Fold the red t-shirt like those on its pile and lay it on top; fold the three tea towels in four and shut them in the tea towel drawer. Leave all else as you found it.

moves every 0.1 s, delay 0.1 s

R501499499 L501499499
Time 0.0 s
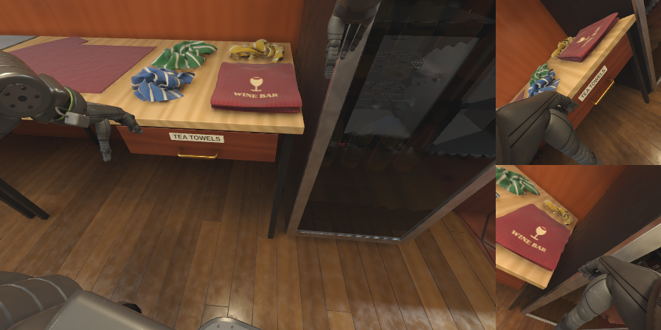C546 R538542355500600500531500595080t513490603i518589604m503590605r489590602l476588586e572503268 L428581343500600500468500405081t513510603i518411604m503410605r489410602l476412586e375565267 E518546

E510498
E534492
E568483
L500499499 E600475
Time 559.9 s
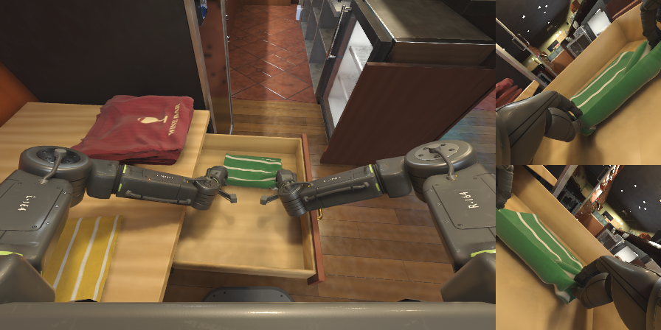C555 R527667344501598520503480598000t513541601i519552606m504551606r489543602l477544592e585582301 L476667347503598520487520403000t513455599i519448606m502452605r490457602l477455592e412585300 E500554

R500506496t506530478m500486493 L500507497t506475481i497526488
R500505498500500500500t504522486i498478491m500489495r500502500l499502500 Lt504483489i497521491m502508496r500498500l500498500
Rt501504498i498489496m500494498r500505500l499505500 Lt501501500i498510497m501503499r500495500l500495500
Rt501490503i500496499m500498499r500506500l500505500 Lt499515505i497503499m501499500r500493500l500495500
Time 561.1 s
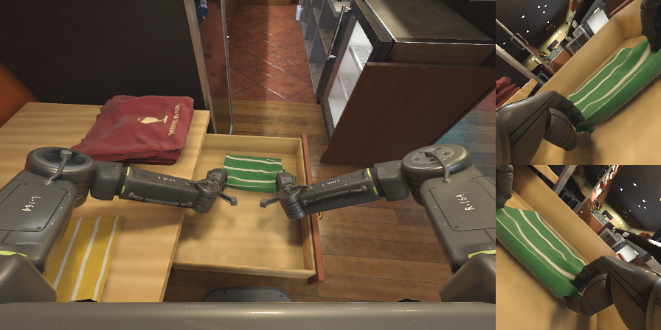C555 R527670343500598520504480598016t513523605i518552605m504553605r489553602l477555592e584584300 L476669346502598520487520403015t513475605i517448605m503447605r490447602l477445592e413586300 E500554

Rt500499500 L500500498r500497500
Ri500501501
Rt500497501i500504501m500503501r500503500l500504500 Lt500503500i500497500m500497500r500497500l500497500
R500499498t500497500 Lt500503500i500496500m500496500r500497500
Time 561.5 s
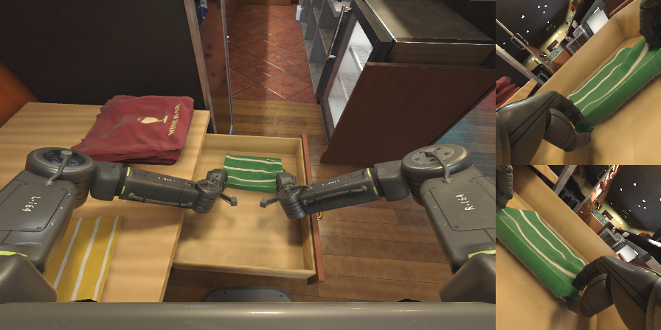C555 R527670343500598520504480598020t513523605i517556605m503556605r489556602l477557592e584584300 L476670346502598520487520403019t513477605i517445605m503445605r490444602l477443592e413586300 E500554

Ri501504500
Ri500501500
Rt500498500i500501500m500501500r500502500l500501500 Lt500503500i500498500m500498500r500497500l500497500
R500500499t500498500i500501500m500502500l500502500 Lr500498500
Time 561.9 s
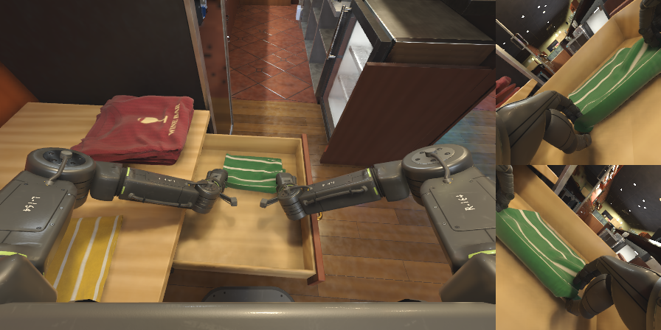C555 R527669342500598520504480598026t513520605i518560606m503559606r489559602l477561592e584584300 L476670346502598520487520403026t512480605i517441605m503441605r490441602l477440592e413586300 E500554

L500499498
hold
Rt500498500i500501500m500501500r500502500l500501500 Lt500501500i500498500m500498500r500499500l500499500
R500499498
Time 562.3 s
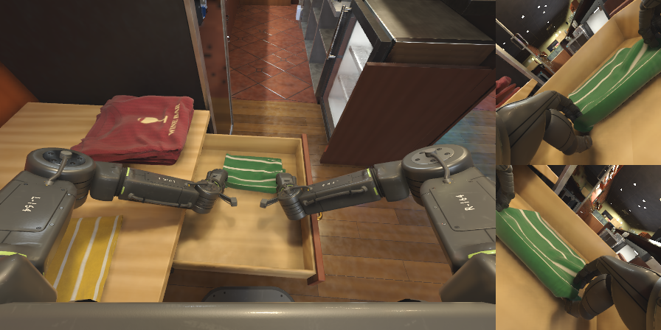C555 R527670342500598520504480598030t512518605i518561606m503561606r489561602l477563592e584584300 L476670346502598520487520403030t512482604i517440605m503440605r490439602l477437592e413586300 E500554

hold
hold
hold
R500496499l500501500 L499496499t500501500r500499500
R500492499t500499500i500501500m500501500r500501500 L499492499t500502500i500499500m500499500l500499500
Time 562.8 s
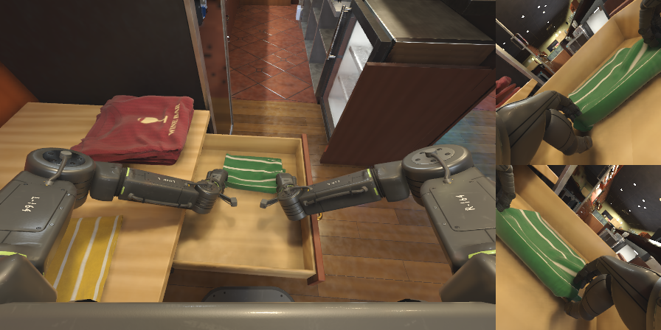C555 R527670342500598520504480598032t512517605i518561606m503562606r489562602l477563592e584584300 L476670346502598520487520403032t512482604i518438605m503438605r490438602l477437592e413586300 E500554

R500484498e503489503 L499484498r500499500
R499477498t500498500i500502500m500502500r500502500l500502500 L500476497t500503500i500498500m500498500r500498500l500497500
R499468496499500500500i500502500 L500467496500501500500e490479503
R499461494 L499461494499501500500t501503500i500497500m500497500r500497500l500497500e488475503
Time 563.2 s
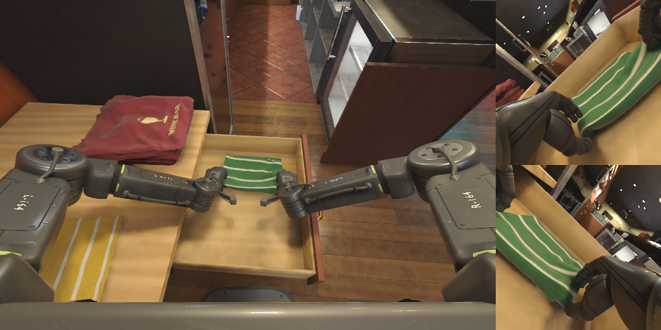C555 R527665342500598520504480598034t512516605i518563606m503563606r489564602l477565592e586582300 L476664345502598520487520403036t512485604i518437605m503437605r489437602l476435592e411584300 E500554

R499456491498499500500t500497500i500503500m500503500r500503500l500503500 L499456491498501500500m500497500r500497500l500497500e486472502
R499454488497499500500t500498500i500502500m500502500r500502500l500502500 L499454487497500500500t500502500i500498500r500497500e486471501
R499453483496500500500t501495500i500505500m500504500r500504500l500504500 L499454483496500500500t500503500i500497500m500497500r500496500l500497500e486470500
R499454480495500500500t501498500i500502500m500501499r500501500l500501500 L498454480496500501500r500498500
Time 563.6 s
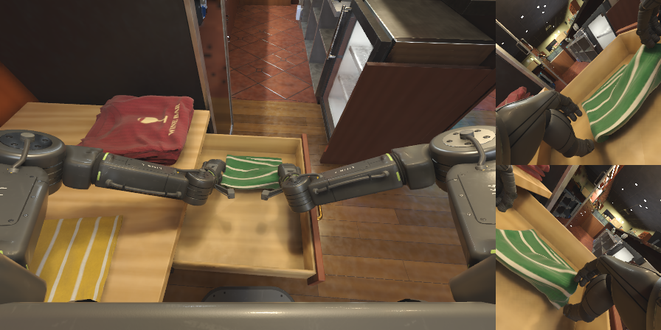C555 R526651339500598518503482598040t512513605i518565606m503566606r489566602l477568592e590574301 L475651343503598518486518403041t513487604i518434605m503433605r489433602l476431592e407575300 E500554

R498455477495500500500t500495500i500505500m500505499r500505500l500504500 L498455477495500501500t500504500i500496500m500496500r500496500l500496500
R498456475495500500500t500498500i500501500m500502500r500502500l500502500e509474498 L498456475495500501500i500498500m500498500r500498500l501498500
R498457474495500499500t500495500i500504500m500505500r501505500l500504500e506470500 L498457474495500501500t500504500i500496500m500496500r500496500l501498500
R498458474495500499500l500503500e501462503 L498458474495500501500t500503500
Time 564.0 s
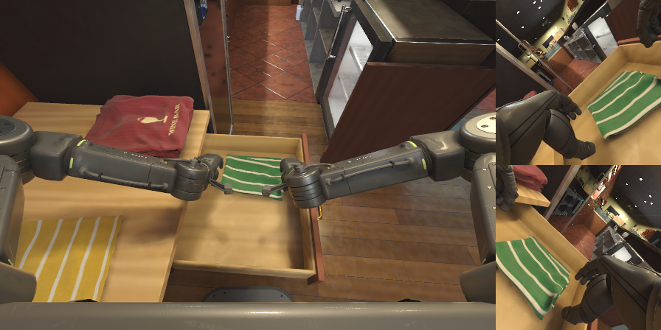C555 R526636332500599513503487599048t513509605i518569606m503570605r489570602l477572592e594566300 L475636335502599513487513402048t513491605i518430605m503430605r489430602l477427592e402566300 E500554

R498459474495500500500 L498459474495500501500l500499500
R498460474494500500500r500501500e495449502 L498460474494500501500l500499500e492472497
R499462474494500500500e490442501 L499462474494500501500l500499500e495465498
R499464475494500500500e487438500 L498465475494500501500e501457497
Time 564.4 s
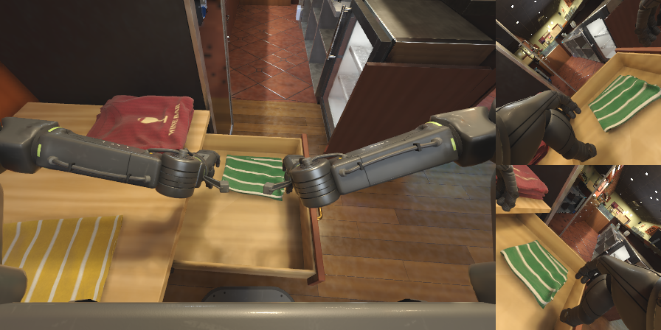C555 R525623324500600507503493600053t513506605i518572606m503573605r490573602l477575592e595554300 L474623327501600507487507401053t512494605i518428605m503427605r489427602l477426592e399558298 E500554

R499469478494500500500e487445496 L498470477495500501500e502457498
R499475481495500500500e488454495 L499475481495500501500e502465497
R499482487e490465495 L499482485e502475497
R499488492497500499500e491475496 L499487490e502481498
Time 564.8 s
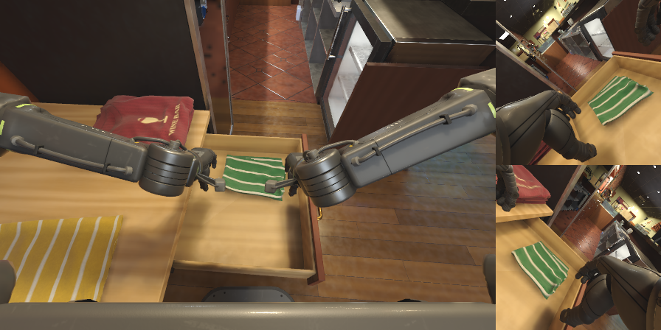C555 R525614317500600502503498600054t513506605i518572606m503573605r490573602l477575592e591536300 L474614321500600502486502401054t513494605i518428605m503427605r489427602l477425592e399546297 E500554

R499493496e494485498
L500496497499500500500
hold
hold
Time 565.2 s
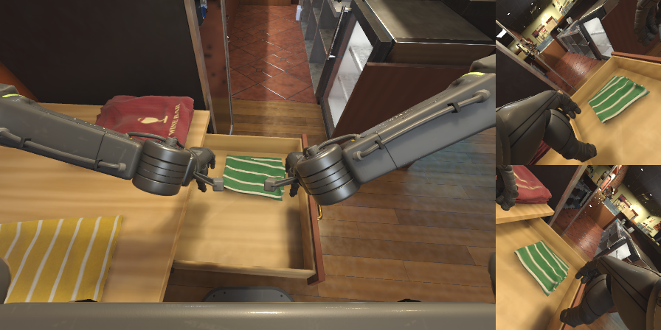C555 R524612315500600500503500600054t513506605i518572606m503573605r490573602l477575592e589530299 L474612319500600500486500401054t513494605i518428605m503427605r489427602l477425592e399541297 E500554

hold
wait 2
B500500502
B499501506
B497502513
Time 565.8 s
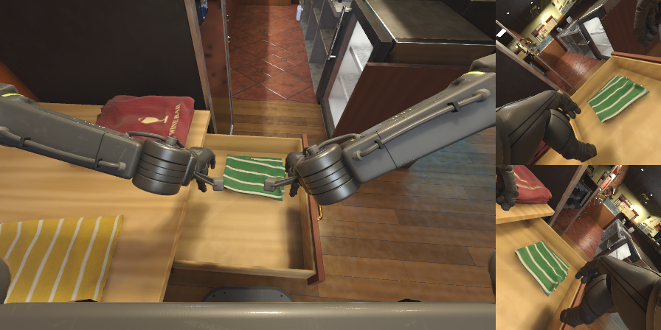C555 R524612315500600499503501600054t513506605i518572606m503573605r490573602l477575592e589530299 L474612318500600500486500401054t513494605i518428605m503427605r489427602l477425592e399541297 E500554

B495503521
B494504528
B493504535
B491505541
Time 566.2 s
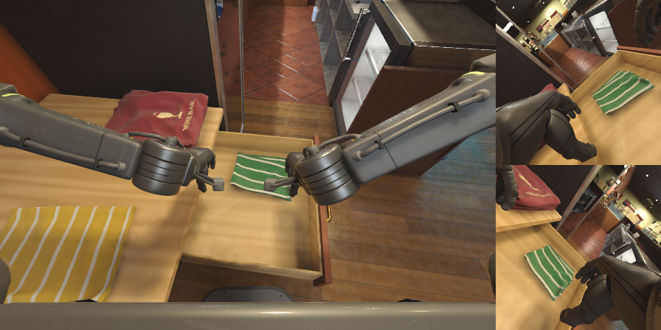C555 R524612315500600499503501600054t513506605i518572606m503573605r490573602l477575592e590530298 L474612318500600500486500401054t513494605i518428605m503427605r489427602l477425592e400541298 E500554

B490506547
B489507553
B487507558
B486508563
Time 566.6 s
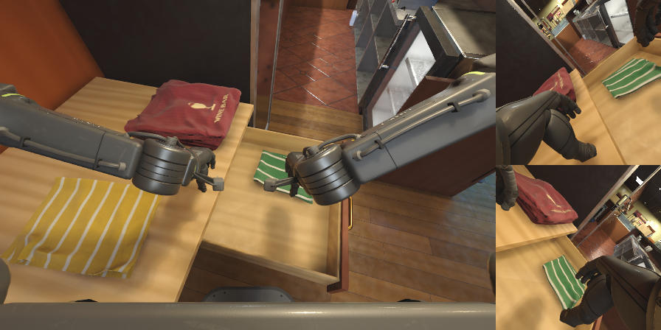C555 R524612315500600499503501600054t513506605i518572606m503573605r490573602l477575592e591530297 L474612318500600500486500401054t513494605i518428605m503427605r489427602l477425592e401541299 E500554

R500499498 B485509568
B485509572
B484509575
B483509578
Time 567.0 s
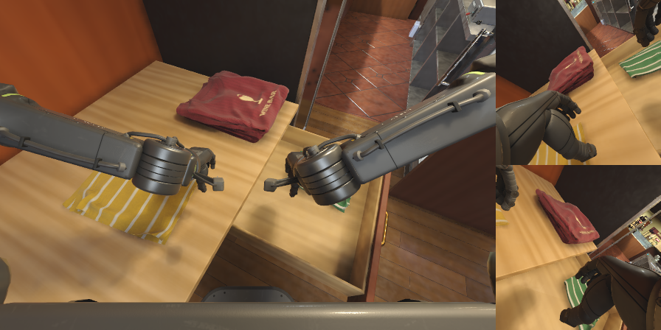C555 R524612315500600499503501600054t513506605i518572606m503573605r490573602l477575592e592530297 L474612318500600500486500401054t513494605i518428605m503427605r489427602l477425592e402541300 E500554

B482510581
B482510582
B482510583
B482510584
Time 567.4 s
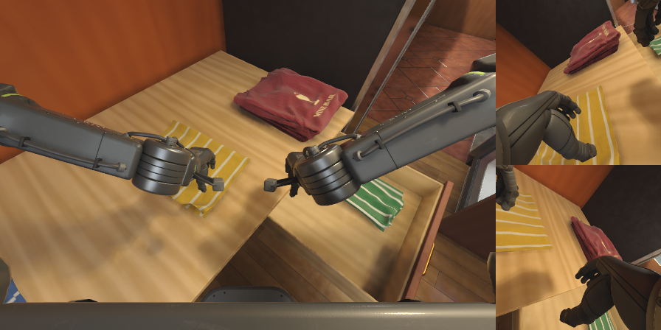C555 R524612315500600499503501600054t513506605i518572606m503573605r490573602l477575592e592530297 L474612318500600500486500401054t513494605i518428605m503427605r489427602l477425592e402541300 E500554

B482510584
B482510582
B482510581
B483510579
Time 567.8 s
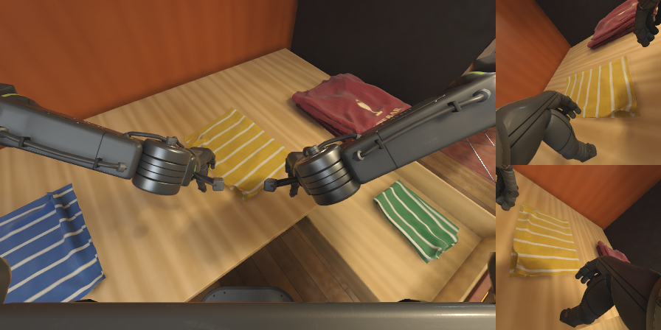C555 R524612315500600499503501600054t513506605i518572606m503573605r490573602l477575592e592530297 L474612318500600500486500401054t513494605i518428605m503427605r489427602l477425592e402541300 E500554

B484510577
B484509574
B485508570
B486508565
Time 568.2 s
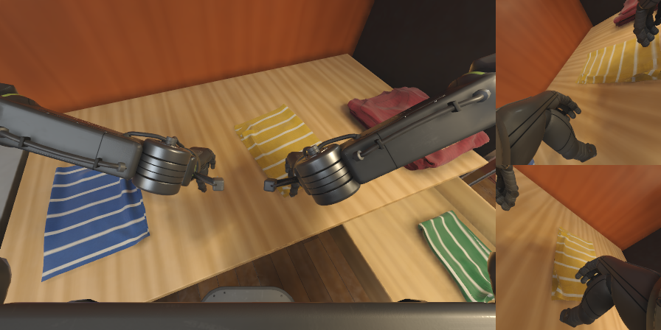C555 R525612315501600499503501600054t513506605i518572606m503573605r490573602l477575592e592530297 L474612318501600500486500401054t513494605i518428605m503427605r489427602l477425592e402541300 E500554

B487508561
B488507556
B489506550
B490506544
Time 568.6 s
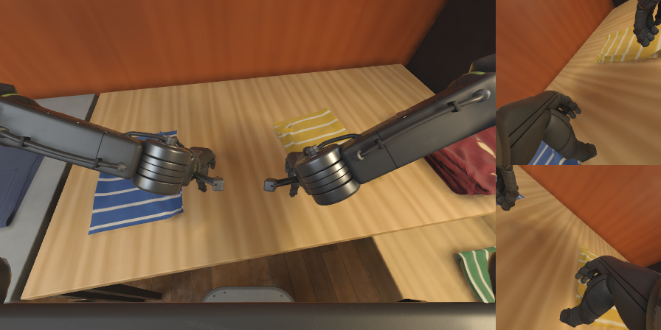C555 R525612315501600499503501600054t513506605i518572606m503573605r490573602l477575592e591530298 L474612319500600500486500401054t513494605i518428605m503427605r489427602l477425592e401541299 E500554

B492505538
B494504531
B495503524
B496502517
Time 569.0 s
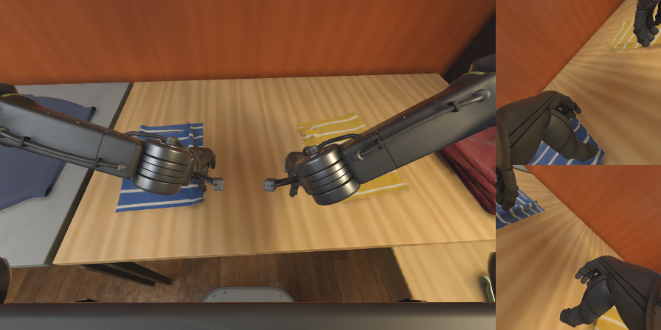C555 R525612315500600499503501600054t513506605i518572606m503573605r490573602l477575592e590530299 L474612319500600500486500401054t513494605i518428605m503427605r489427602l477425592e400541298 E500554

B498501510
B500502504
B501509500
B503522499
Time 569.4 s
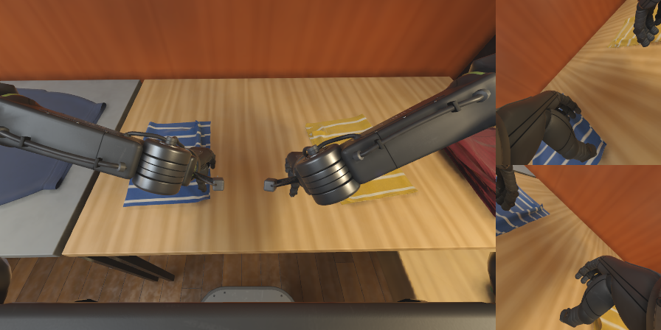C555 R524612315500600499503501600054t513506605i518572606m503573605r490573602l477575592e589530299 L473612319500600500486500401054t513494605i518428605m503427605r489427602l477425592e399541297 E500554

B506535500
B507546500
B508554500
B509558500
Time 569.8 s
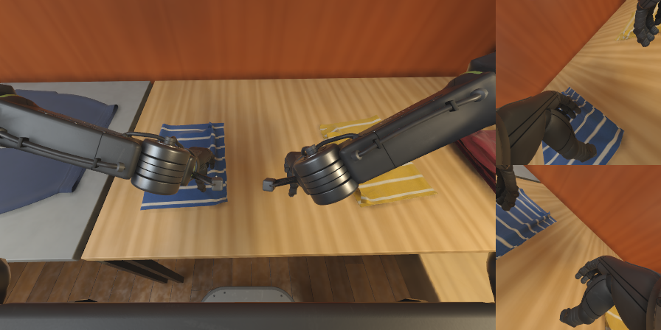C555 R524612315500600499503501600054t513506605i518572606m503573605r490573602l477575592e590530299 L473612319500600500486500401054t513494605i518428605m503427605r489427602l477425592e401541296 E500554

B510559500
B510558500
B509553500
B507545500
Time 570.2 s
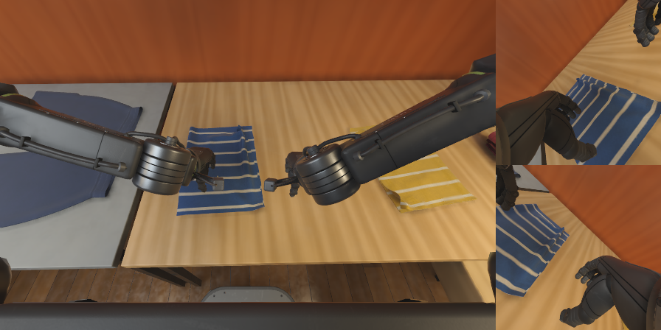C555 R525612315500600499503501600054t513506605i518572606m503573605r490573602l477575592e592530298 L474612319500600500486500401054t513494605i518428605m503427605r489427602l477425592e402541296 E500554

B505534500
B503522500
hold
hold
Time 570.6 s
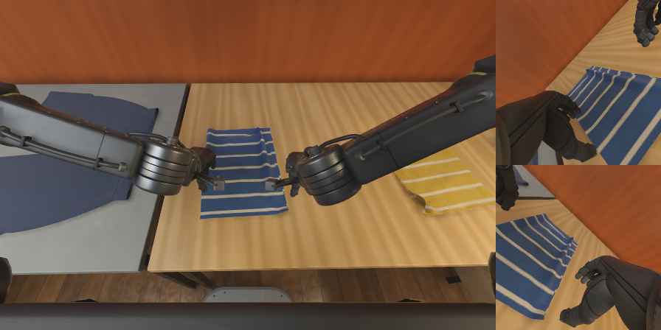C555 R525612315501600499503501600054t513506605i518572606m503573605r490573602l477575592e591530298 L475612318501600500486500401054t513494605i518428605m503427605r489427602l477425592e402541297 E500554

hold
hold
hold
hold
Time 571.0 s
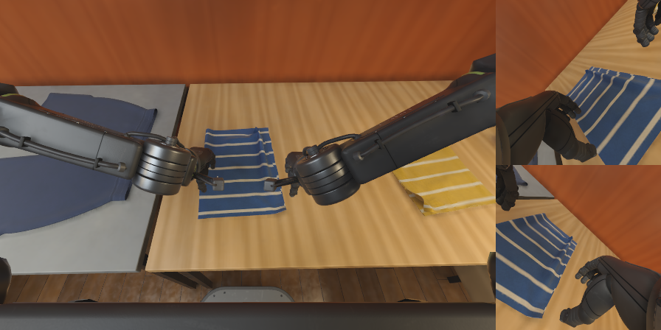C555 R524612315500600499503501600054t513506605i518572606m503573605r490573602l477575592e588530299 L473612319500600500486500401054t513494605i518428605m503427605r489427602l477425592e399541297 E500554

hold
hold
hold
hold
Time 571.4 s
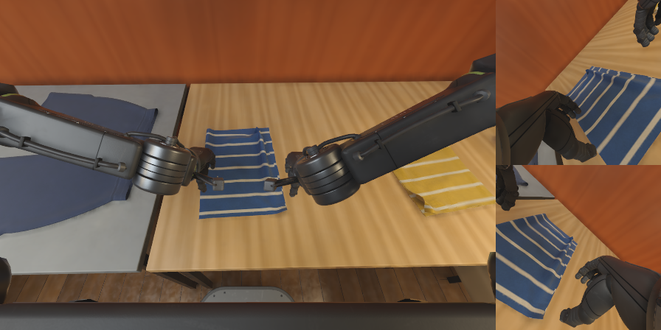C555 R524612315500600499503501600054t513506605i518572606m503573605r490573602l477575592e589530299 L474612319500600500486500401054t513494605i518428605m503427605r489427602l477425592e399541297 E500554

hold
R499500505500499500500 L498500503500499500500
R497500512500498500500 L497500508500498500500
R495503524500496500500 L493503518500495500500
R493506535501495500500 L490507526500493500500
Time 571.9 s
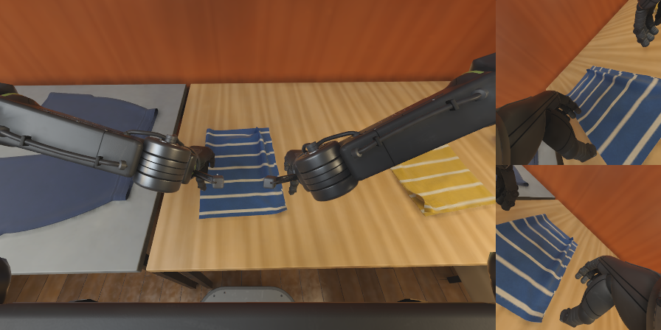C555 R524612318500600499502501600054t513506605i518572606m503573605r490573602l477575592e589530299 L473612320500600500488500401054t513494605i518428605m503427605r489427602l477425592e399541297 E500554

R491511542501493500500e495506506 L489512532500491500500
R491515546501492500500e496515508 L488517535500491500500
R491519546501492501500e496525510 L489521536500491500500
R491523546501492501500 L489524537501491501500
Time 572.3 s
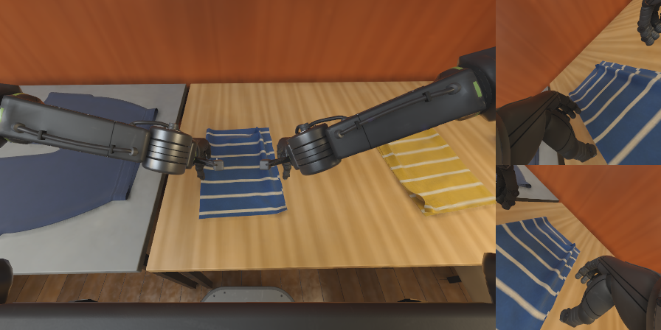C555 R521616331501600499494501600054t513506605i518572606m503573605r490573602l477575592e588532301 L470616330500600499497500400054t513494605i518428605m503427605r489427602l477425592e399543297 E500554

R492528543501494501500 L491528535501492501500e509513510
R492531540501495500500e493535512 L492531533
R494529531 L494528526
R496524522 L496522519
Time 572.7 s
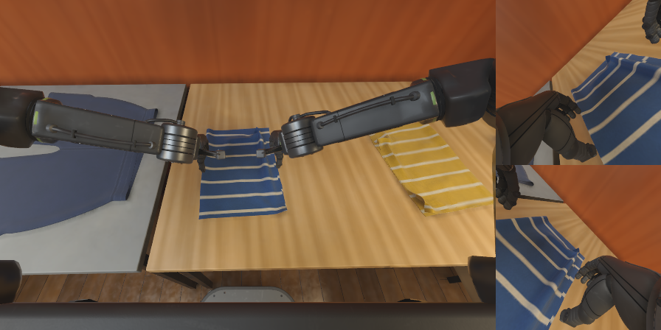C555 R518625345500600499487501599054t513506605i518572606m503573605r490573602l477575592e585541304 L467625342500600499505499400054t513494605i518428605m503427605r489427602l477425592e401548299 E500554

R498515512 L498513510
L499506504
hold
hold
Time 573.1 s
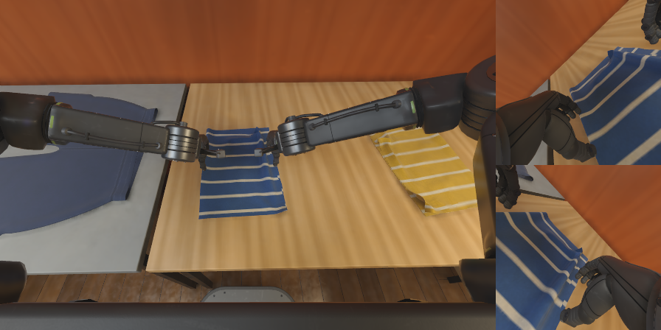C555 R518629349501600500487500599054t513506605i518572606m503573605r490573602l477575592e584547306 L466630345500600500505500400054t513494605i518428605m503427605r489427602l477425592e403551300 E500554

R500500499
hold
R500500499 L500500499
R500502499 L500502499
R500505499 L501505499
R500510499 L501509499
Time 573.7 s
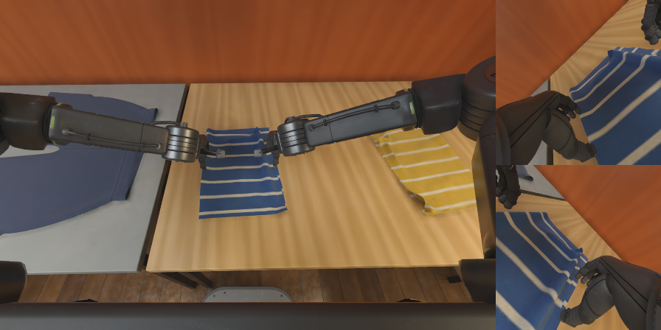C555 R518630349500600500487500599054t513506605i518572606m503573605r490573602l477575592e584548306 L466630346500600500505500400054t513494605i518428605m503427605r489427602l477425592e403551301 E500554

R500513499 L501513499500500499500
R500516499 L501515499
R500516499500500501500 L501516499
R500514499 L501514498
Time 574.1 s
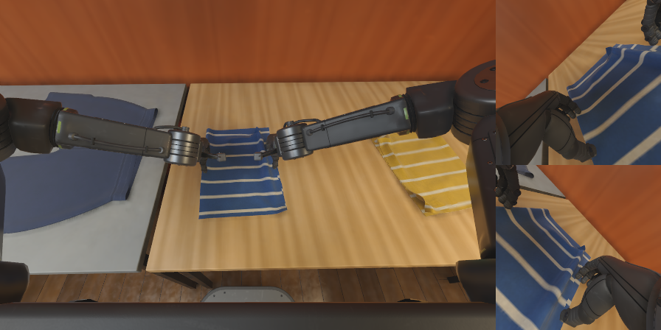C555 R518634349500600500487500599054t513506605i518572606m503573605r490573602l477575592e583550307 L466634346500600500505500400054t513494605i518428605m503427605r489427602l477425592e403554301 E500554

R500511499 L501511499e505506503
Le504501503
L500503499
R500501499
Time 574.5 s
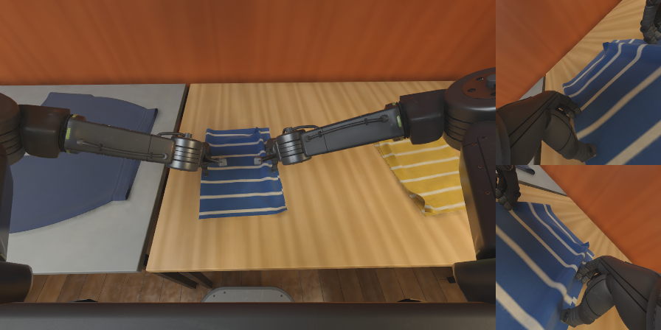C555 R517638349500600500487500599054t513506605i518572606m503573605r490573602l477575592e583554307 L466638346500600500505500400054t513494605i518428605m503427605r489427602l477425592e404556302 E500554

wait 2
R500500499 L500500499
R500501499 L501501499
R500502499 L501503499
R500503499 L500503499
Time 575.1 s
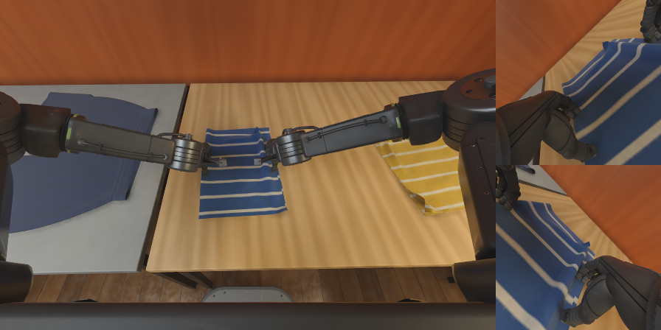C555 R517638349500600500487500599054t513506605i518572606m503573605r490573602l477575592e583554307 L466638345500600500505500400054t513494605i518428605m503427605r489427602l477425592e405556302 E500554

R500503499 L500504499
R500503499 L500504499
Ri500501500 L500504499
hold
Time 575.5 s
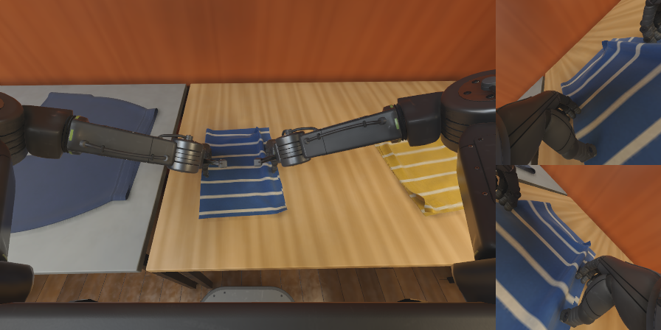C555 R517639349499600500487500599054t512506605i518572606m503573605r490573602l477575592e582555307 L466639346500600500505500400054t512494604i518428605m503427605r489427602l477425592e405557302 E500554

Lm501500501
R501503499 Li500500501
L500503499
hold
Ri500500499
Li500499500
hold
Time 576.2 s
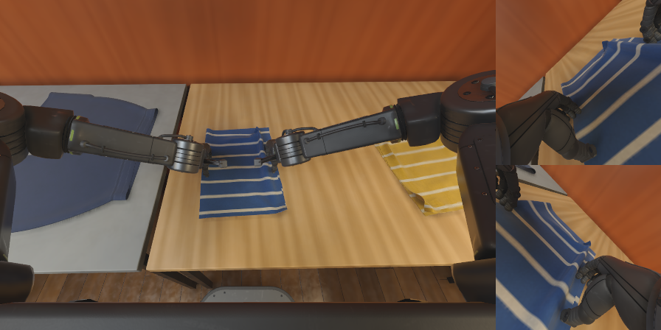C555 R517639350499600500487500599054t512506604i518573605m503573605r490573602l477575592e583555308 L466639346500600501505501400054t512494604i518428606m503427605r489427602l477425592e405557303 E500554

hold
hold
Ri500500501 L500503499i500499499
hold
Rt501499500
L500502499499500500500
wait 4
L500503499
hold
hold
Lm500500501
hold
hold
Rt500507500i500497500m500498500r500495500l500496500 Lt500494500i500505500m500502500r500505500l500505500
R501502498t501523497i500489499m500494499r500494500l500494500 L500503497t501479498i500512500m500506500r500506500l500506500
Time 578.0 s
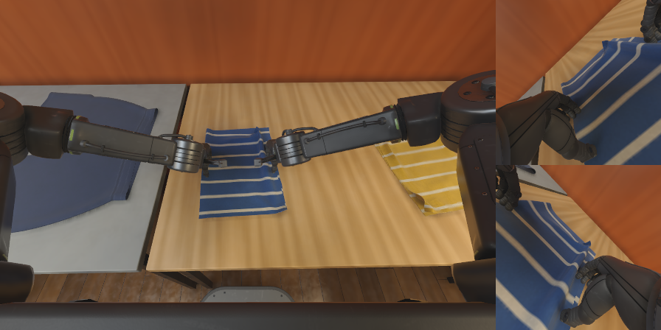C555 R517639350499600500487500599054t513506604i518573605m503573605r490573602l477575592e583555308 L466639346500600501505501400054t513494604i518427605m503428605r489427602l477425592e405557303 E500554

R501502497t503538490i499480497m500489498 L501503496t503464492i499519498m500510499r500506500l500505500
R501503496t505544483i499474495m500486497r500495500l499496500 L500503495t504456483i499524495m500515497r500506500l500505500
R501502495t504530486i500479495m500486498r500491500l499492500 L500502495i499522494m500515497r500509500l500509500
R501502494t501509497i500488497m500490499r500489500l500489500 L500502494t501490496i500513497m500511499r500511500l500511500
